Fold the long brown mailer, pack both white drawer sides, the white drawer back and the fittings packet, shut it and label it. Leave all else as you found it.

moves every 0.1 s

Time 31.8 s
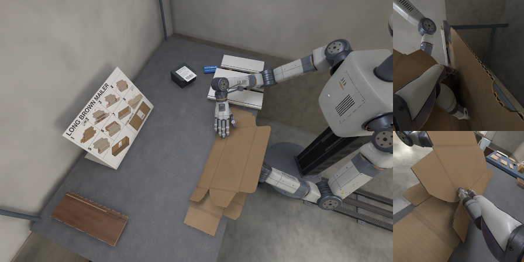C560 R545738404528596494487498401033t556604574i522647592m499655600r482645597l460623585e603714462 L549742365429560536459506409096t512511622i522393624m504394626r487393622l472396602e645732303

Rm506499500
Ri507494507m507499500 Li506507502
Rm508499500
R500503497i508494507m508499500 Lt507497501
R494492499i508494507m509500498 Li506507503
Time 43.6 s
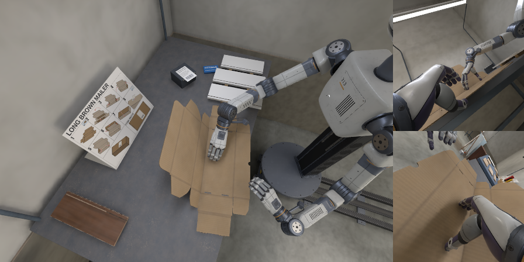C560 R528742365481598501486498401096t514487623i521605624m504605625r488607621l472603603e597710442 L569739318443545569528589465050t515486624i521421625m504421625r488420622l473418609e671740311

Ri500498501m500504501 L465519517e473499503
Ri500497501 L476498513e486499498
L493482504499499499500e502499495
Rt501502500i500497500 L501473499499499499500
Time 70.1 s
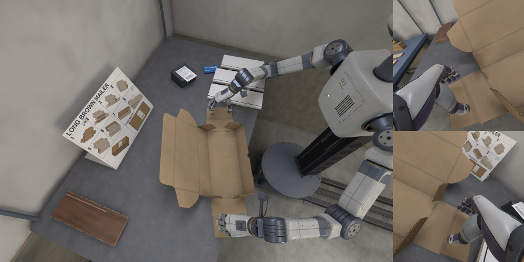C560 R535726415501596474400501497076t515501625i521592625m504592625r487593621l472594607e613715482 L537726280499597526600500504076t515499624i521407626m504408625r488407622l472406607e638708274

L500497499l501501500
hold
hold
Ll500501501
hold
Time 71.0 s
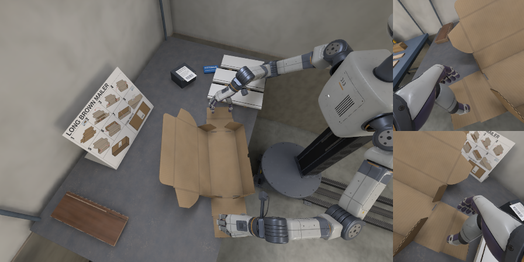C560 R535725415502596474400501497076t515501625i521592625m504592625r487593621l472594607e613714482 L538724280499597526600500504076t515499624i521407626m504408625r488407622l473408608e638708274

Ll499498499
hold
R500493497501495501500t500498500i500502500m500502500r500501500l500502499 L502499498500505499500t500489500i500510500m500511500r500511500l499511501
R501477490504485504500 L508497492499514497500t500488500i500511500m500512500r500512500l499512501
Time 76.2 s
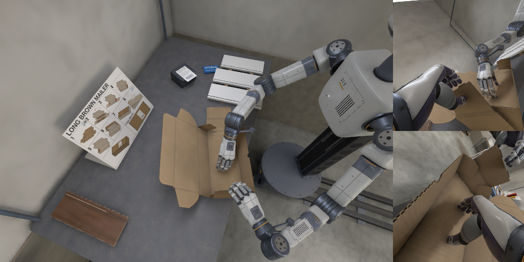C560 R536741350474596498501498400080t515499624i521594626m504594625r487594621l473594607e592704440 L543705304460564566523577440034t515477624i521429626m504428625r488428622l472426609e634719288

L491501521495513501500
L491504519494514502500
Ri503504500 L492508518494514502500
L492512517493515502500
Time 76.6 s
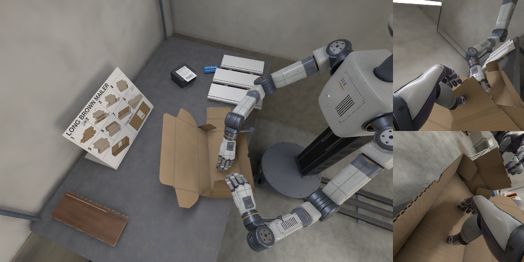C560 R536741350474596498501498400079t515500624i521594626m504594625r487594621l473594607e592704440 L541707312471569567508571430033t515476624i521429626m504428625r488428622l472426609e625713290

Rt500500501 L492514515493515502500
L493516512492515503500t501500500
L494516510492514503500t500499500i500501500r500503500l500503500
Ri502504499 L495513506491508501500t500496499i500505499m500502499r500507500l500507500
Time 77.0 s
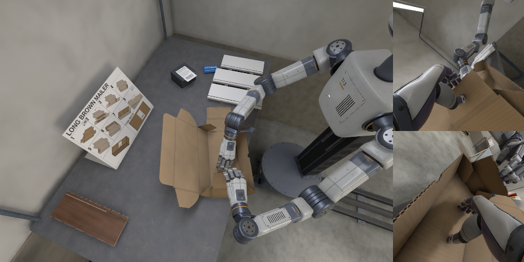C560 R536741350474596498501498400079t515500625i521594626m504594625r487594621l473594607e592704440 L539712317481575563489563423032t516473624i521425626m504427626r488429622l472427609e616706292

Rt500504500i501500500m500499500 L496511502489501499500t500490498i500511498m500505499l500506500
Rt501509500i500496500m500497500 L497510499486497499500t501481494i499518496m501509498
R499511500t501513500i501494501m500496500 L497510499484496499500t502473490i499524494m501512497
Rt501512501i501494501 L496510499483496499500
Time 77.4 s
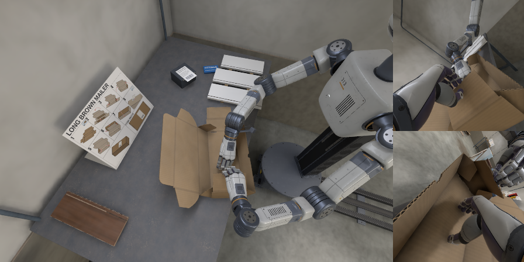C560 R536741350474596498502499400074t513504625i520594625m504591625r487594621l473594607e592704440 L539714317480587546492545411004t517453617i521434624m504434624r488435622l472432609e617705290

Rt502508501m501500500 L497509500482496499500t502485494i499520494m500509497r500502500l500502500
Rt502502500i501496500m500502500 L497505501481495499500t500498500i500511497m500504499r500504500l500504500
Rt502500500i501498500 L497506501481495499500t500501502i500510498m500503500l500504500
Rt502499500m500502500 L495507496482495499500t499507504i500506499m500500501r500501500l500501500
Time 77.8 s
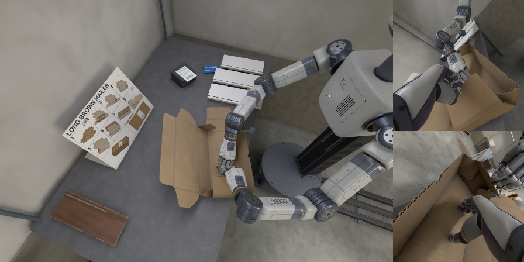C560 R536741350474596499502499400073t513505625i519594625m504592625r487594621l473594607e592704440 L539715318479596521497521402000t518447615i521439624m504440623r488438622l472436609e617704288

Rt502498500i502499501 L494509489483495499500t498519508i500498501m500494502r500495500l500495500
Rt502497500 L494509487483495500500t497527509i500492501m500491502r500492500l500492500
Rm500501500 L495508489484496501500t498527508i500492501r500493500
Rt502497500i502500500 L496507492489497501500t499524504i500495500m499495501
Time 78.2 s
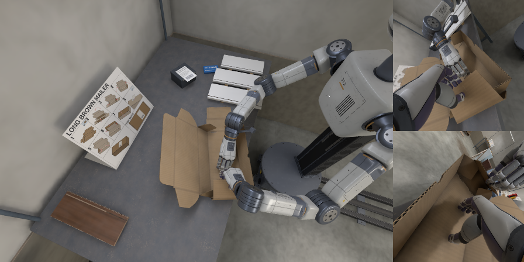C560 R536741350474596498502499400074t513504625i519593626m504593625r487594621l473595607e592704440 L537717313478598497503498400026t515472624i521431625m504431625r488430622l472429609e617702286

Rt502496500 Lt500516502
L498503498t500510501i500500501
Li500501500
Lt501500500
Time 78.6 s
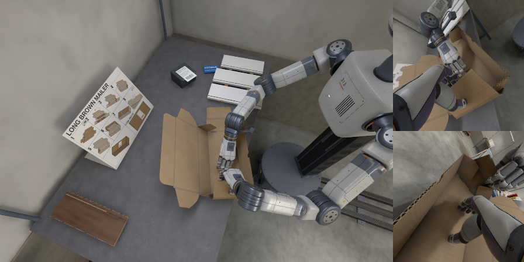C560 R536741350474596498502499400075t513503625i520593625m504594625r487594621l473595607e592704440 L537717312478597495504496400040t514485625i521430626m503430625r488430622l472428609e617702286

L498502499502500500500i500499499m501499500r500498500l500498500
L499498498508500500500t501497499i500498500
L501495496514500500500t502496499m500499500
L501493495517500499500t502494499
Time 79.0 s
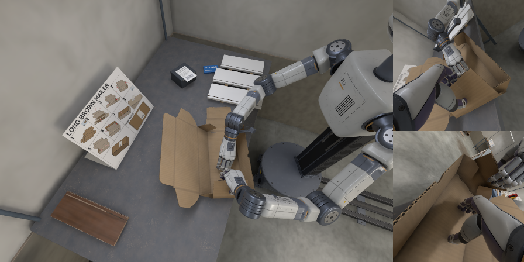C560 R536741350474597498502499400076t513503625i520593625m504594625r487594621l473595607e592704440 L538715311478597508504509400039t514483624i521429625m504429625r488428622l472427609e618702285

L501493495517500499500t502494500
L501493498518500500500t501494500
R499509502 L501494499519500501500t501495500
R499499502 L500495499519499501500
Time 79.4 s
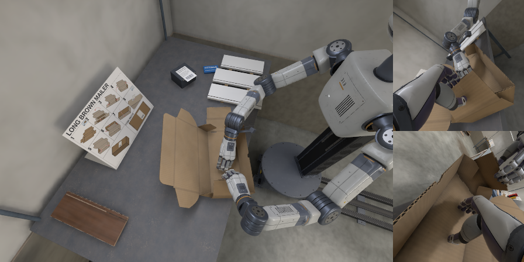C560 R536741350474597498502499400077t514502625i520594625m504594625r487594621l473595607e592704440 L539712312477591533504535406034t516478624i521429625m504429625r488428622l472426609e620704286

R499485503t502502500i501499500m500497500r500493500l500494502 L500496499518499500500t500497500
R500465505501500498500t501513500i501492501m500494500 L501496500516499500500
R501451511501500497500t501526498i500486500m500491499 L503496500515498501500
R499450521501500497500t500500499i500497500m500496500r500495500l499499500 L504497500514498502500e507508502
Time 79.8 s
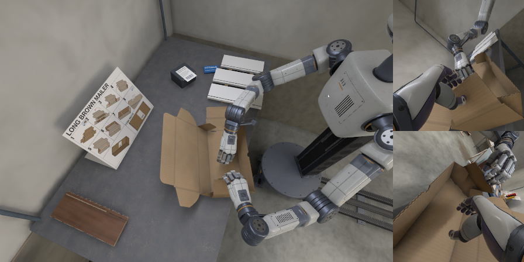C560 R536726354477597500502501400052t515518625i521584626m504586625r487588621l473586610e589699442 L539710312475581553505556417033t516476624i521429625m504429625r488428622l472426609e621708288

R494459529500500496500t500503499i500491499m500488500r500487500l499493499 L503498500513498501500e507508502
R486473539500500496500t499501500i500489499m500488500 L501498499514498501500
R480486546500500496500t500510500i500489500m500488500r500488500 L501498500513498501500t500501500
R477494551500500496500t500504500i500498500m500499500r500496500l500497499 L501499500508499501500
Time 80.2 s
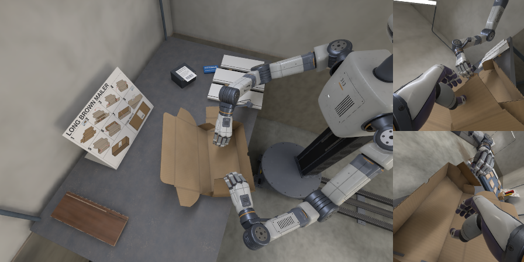C560 R530716370482598500502500400039t515520624i521574625m504574625r487573621l473579609e587694451 L540708312472570566506570429033t515476624i521429625m504429625r488428622l472426609e623711289

R477496551500500496500t501516497i500493499m500496499r500496500l500494500 Lt499501500
R477502548501500496500t500503500i500496500m500496500l500495500e499491521
R477511543501500496500t501509498i500493499m500496499e500493516
R481529529500500496500t499495502i500500501m500498501l500499500 Lt500501500
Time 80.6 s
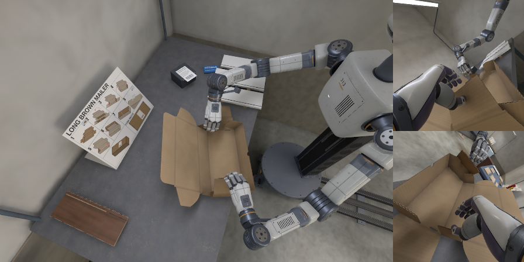C560 R521718389487599500502500400027t516528623i521569625m504571624r487571621l473573609e586690459 L540708312472569567506571429033t515477624i521429625m504429625r488428622l472426609e624712290

R487541512500500497500t500496501
R493533503501500498500
Rt500498500 L500501500
hold
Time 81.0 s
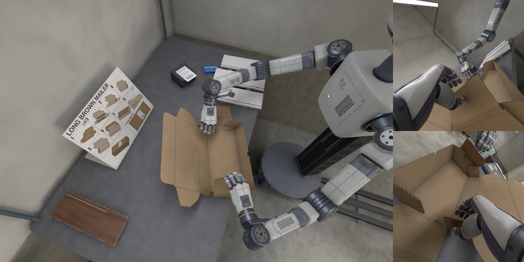C560 R519729391490600500502501400032t515523624i521570626m504570626r487571621l473573609e587693457 L540708312472569567506571429034t515477624i521429625m504429625r488428622l472426609e624712290

hold
R500500500
hold
R500501501
R499500505500499500500 Lt501501500
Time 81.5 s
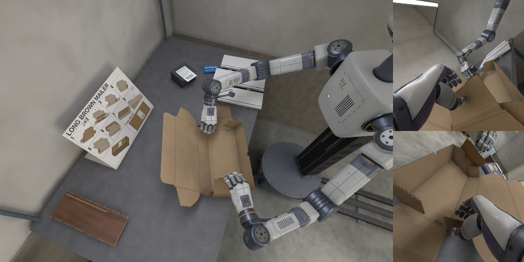C560 R519729391490599501502501400032t515523624i521570626m504570626r487571621l473573609e587693458 L540708312472569567506571429034t515478624i521429625m504429625r488428622l472426609e624712290

R498500506t500505500i500493500m500494500r500496500l500495500
hold
Rt500505500i500493500m500494500r500496500l500495500
Rt500504500i500493500m500494500r500496500l500495500
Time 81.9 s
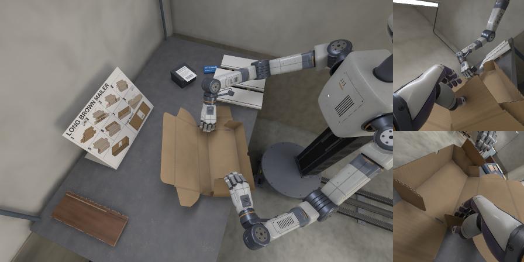C560 R518729393490599501503501400020t515528624i521563626m504564626r487567621l472568609e587693458 L540708312472569567506570429034t515478624i521429625m504429625r488428622l472426609e624712290

Rt500504500i500493500m500494500r500496500l500495500
Rt500504500i500493499m500494499r500496500l500495500
Rt500504500i500493499m500494499r500496500l500495500 Lt501500500
Rt500504500i500494500m500495500r500496500l500495500
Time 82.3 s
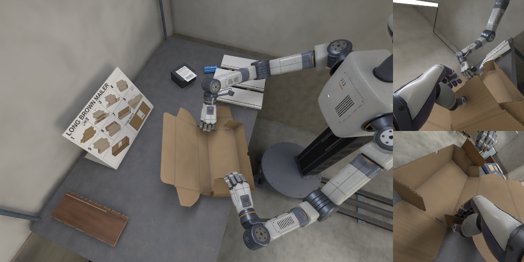C560 R518729393490599501503501400008t515533624i521554625m504556625r487562621l472561609e587693458 L540708312472569567506570429035t515478624i521429625m504429625r488428622l472426609e624712290

Rt500504500i500495500m500496500r500496500l500495500
Rt500505500m500495500r500496500l500495500
Rt500505500r500496500l500495500 Lt501499501
Rt500506498i500496498m500499499r500488500l500492500
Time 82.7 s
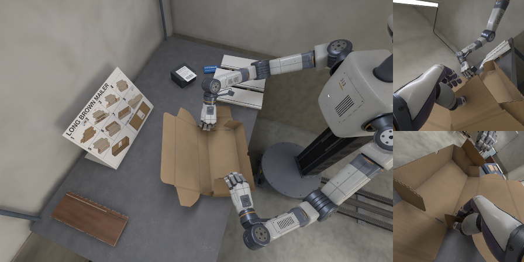C560 R518729393490599501503501400000t515536625i521552626m504552625r487557621l472555609e587693458 L540708312472569567506570429034t515478625i521429625m504429625r488428622l472426609e624712290

Rt501517493i499489496m500498498
Rt503527487i498483492m500494496
Rt503529485i498481491r501495498
Rt503529486i497480491m501493497r502494497
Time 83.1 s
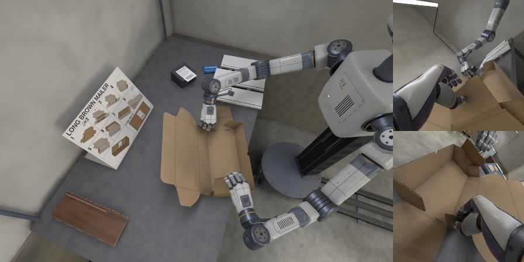C560 R518729393490599501503501400000t516539623i521551626m504551624r487549622l472549609e587693458 L540708312472569567506570429033t516477625i521429625m504429625r488428622l472426609e624712290

R503500500500500503500 Lt500501499
R508501501499500509500i498479490
R512503501499500513500r501496498
R514504501499500514500
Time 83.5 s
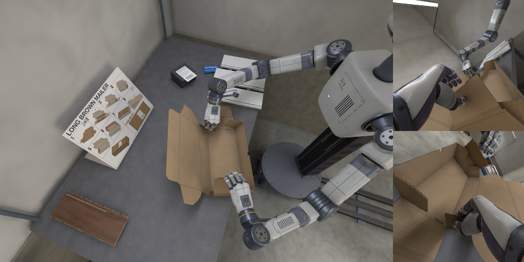C560 R521729393477597500503501400000t516538624i521551626m505550624r488548622l472549609e591697464 L540708312472569567506571429034t515478624i521429625m504429625r488428622l472426609e624712290

R513505501499500514500
R513507501499500515500
R513508501500500515500 Lt499500500
R512509501500499514500
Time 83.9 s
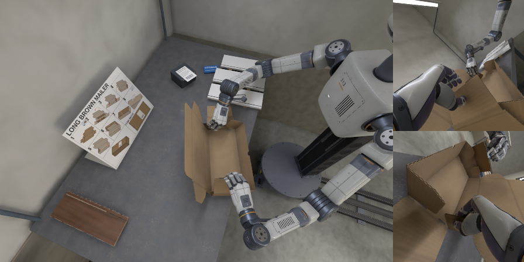C560 R526731393456590499503501400000t516538624i521551626m505550624r488548621l472549609e598704473 L540708312472569567506571429034t515478624i521429625m504429625r488428622l472426609e624712290

R511510500499499514500
R511512500499500514500
R510513501500500511500
R508513501500500507500
